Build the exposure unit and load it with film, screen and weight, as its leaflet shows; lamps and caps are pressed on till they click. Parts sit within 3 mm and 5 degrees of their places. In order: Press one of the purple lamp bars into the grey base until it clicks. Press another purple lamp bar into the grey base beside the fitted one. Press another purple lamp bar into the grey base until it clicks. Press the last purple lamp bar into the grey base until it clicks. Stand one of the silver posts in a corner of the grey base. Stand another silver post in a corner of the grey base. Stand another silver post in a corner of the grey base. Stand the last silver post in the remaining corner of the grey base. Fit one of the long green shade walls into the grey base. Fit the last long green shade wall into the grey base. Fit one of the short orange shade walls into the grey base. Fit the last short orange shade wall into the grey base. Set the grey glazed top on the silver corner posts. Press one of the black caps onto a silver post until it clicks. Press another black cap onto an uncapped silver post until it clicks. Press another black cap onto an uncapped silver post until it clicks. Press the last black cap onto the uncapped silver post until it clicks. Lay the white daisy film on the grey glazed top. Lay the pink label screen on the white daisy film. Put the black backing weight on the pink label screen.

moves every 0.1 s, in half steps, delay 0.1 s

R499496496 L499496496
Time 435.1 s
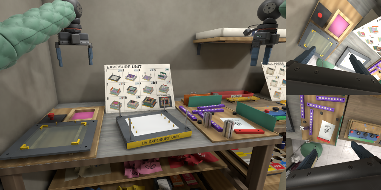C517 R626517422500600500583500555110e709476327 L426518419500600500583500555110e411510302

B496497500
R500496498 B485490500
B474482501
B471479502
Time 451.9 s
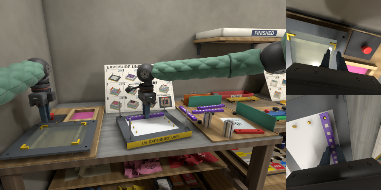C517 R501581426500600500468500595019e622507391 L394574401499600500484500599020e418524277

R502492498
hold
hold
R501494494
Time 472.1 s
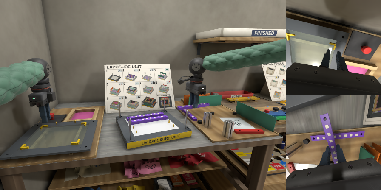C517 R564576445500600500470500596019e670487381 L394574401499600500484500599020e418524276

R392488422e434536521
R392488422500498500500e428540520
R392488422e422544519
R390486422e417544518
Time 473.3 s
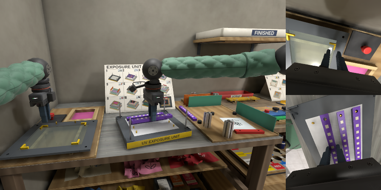C517 R508576406500600500468500595019e633508388 L394574401499600500484500599020e418524276

hold
hold
hold
hold
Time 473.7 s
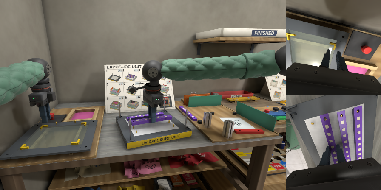C517 R508577406500600500468500595019e632509387 L394574401499600500484500599020e418524276

hold
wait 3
R501502496
R500508498
R500512498
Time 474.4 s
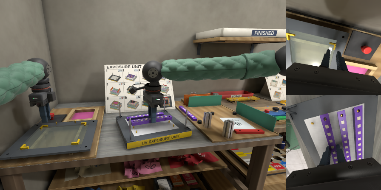C517 R508578406500600500468500595019e632509387 L394574401499600500484500599020e418524276

R500514498
hold
hold
R500498498
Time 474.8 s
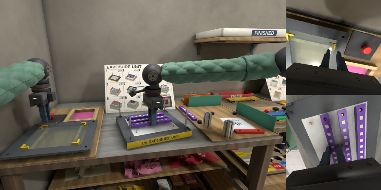C517 R508580406500600500468500595019e632510387 L394574401499600500484500599020e418524276

hold
hold
R501496496
R501500496
R500508498
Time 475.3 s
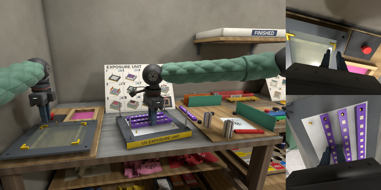C517 R508581406500600500468500595019e632510387 L394574401499600500484500599020e418524276

R500514498
R500518498
R500522498
hold
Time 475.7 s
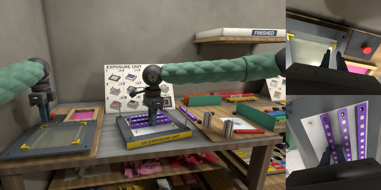C517 R508581406500600500468500595019e632510386 L394574401499600500484500599020e418524276

R500512498
R500500498
R500494498
R500492498
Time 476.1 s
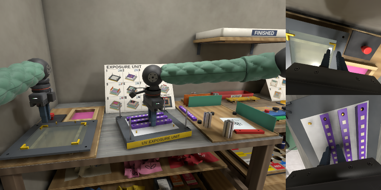C517 R508581406500600500468500595019e632510386 L394575402499600499484500599020e418524277

hold
hold
hold
R501494496
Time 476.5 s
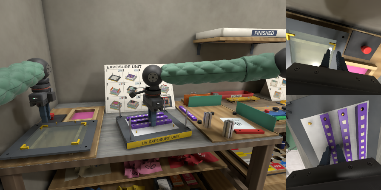C517 R508581406500600500468500595019e632510386 L394574401499600500484500599020e418524276

hold
hold
hold
R501496496500500500510
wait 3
R500490498
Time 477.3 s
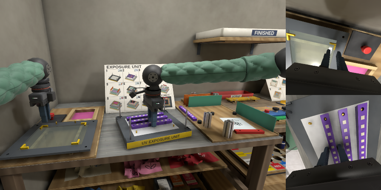C517 R508581406500600500468500595029e632510386 L394574401499600500484500599020e418524276

R500476500
R503466505500496500505
R511464508500492500500
R526468518500482500500
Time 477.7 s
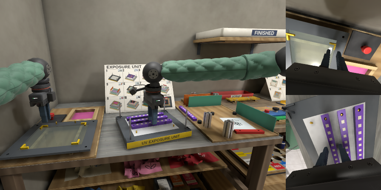C517 R509576407500600500466500594034e634508387 L394574401499600500484500599020e418524276

R545480537500464500500
R565488556500448500500
R581494568500436500500
R588498573500430500500
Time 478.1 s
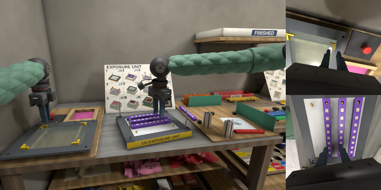C517 R518573415500600500445500583034e641502389 L394574401499600500484500599020e418524276

R592498578502428500500
R592496578502428500500
R590496576500428500500
R590498576500428500500
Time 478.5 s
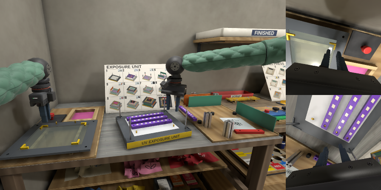C517 R537573431499600500410499544034e654492388 L394574401499600500484500599020e418524276

R585498571500432500500e522470501
R576500563502440498500
R549504541502458500500
R531516523500472500500
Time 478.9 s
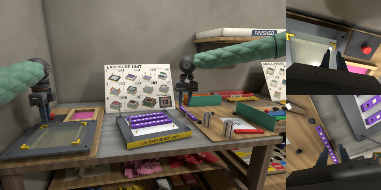C517 R555574447500600500400500496034e662484387 L394574401499600500484500599020e418524276

R515524510
R506524503
hold
R500500498502500500500
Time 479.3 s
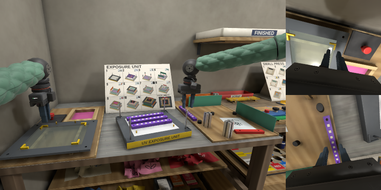C517 R560579451500600500401499484034e663485386 L394574401499600500484500599020e418524276

hold
hold
R499494496
hold
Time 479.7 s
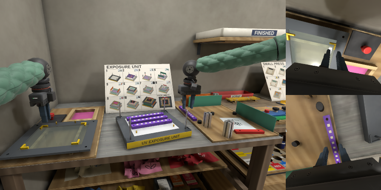C517 R560579451499600500401499484034e663485386 L394574401499600500484500599020e418524276

hold
hold
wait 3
R498510498
R498524498
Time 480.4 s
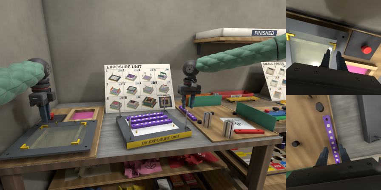C517 R560579451499600500401499484034e663485386 L394574401499600500484500599020e418524276

R498530498
R500524498
R500512498500500498500
hold
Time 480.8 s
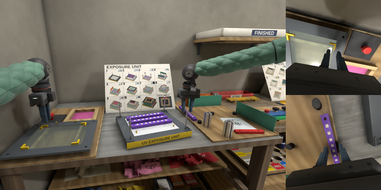C517 R559585451499600500401499484034e661487386 L394574401499600500484500599020e418524276

hold
hold
hold
R500496498500500500466
hold
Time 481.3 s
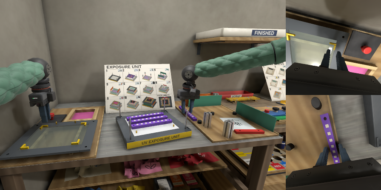C517 R559586451500600500401500484034e661488386 L394574401499600500484500599020e418524276

hold
hold
hold
hold
R499488496
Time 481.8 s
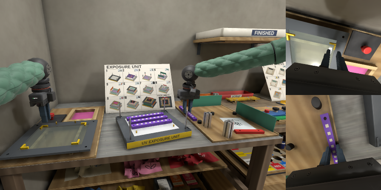C517 R559586451500600500401500484019e661488386 L394574401499600500484500599020e418524276

R499474496
R495460491500502500500
R488454484500508500500
R473458466500522500500
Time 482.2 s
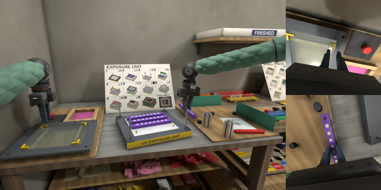C517 R559581450500600500401500485019e662486386 L394574401499600500484500599020e418524276

R451470445500542500500
R434480424500556500500e466522509
R424484410500564500500e460528510
R417484403500568500500
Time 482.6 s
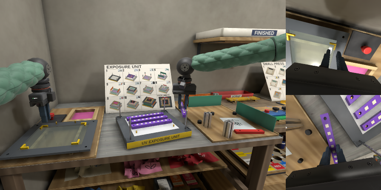C517 R545575434500600500403500525019e659488387 L394574401499600500484500599020e418524276

R417486403500570500500
R417486403500572500500
R419488403500570500500
R417486403500570500500
